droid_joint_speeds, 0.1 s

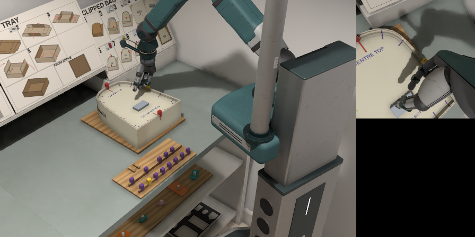R joints -20 43 99 38 81, 531 213 932, -29 52 -80, 40 -69 -60, 17, tips 21 8 125, 20 39 114, 6 40 64. Torso joints 717. Base. Camera -829 993 1979, 65 -46 -60, -57 -82 1

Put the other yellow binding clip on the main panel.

[-0.39, -0.29, 0.58, -0.36, -0.49, 0.82, 0.000, 0.000, 0.000, 0.000, 0.000, 0.000, 0.000, 0.000, 0.000, 0.001, 0.000, 0.000, 0.00]
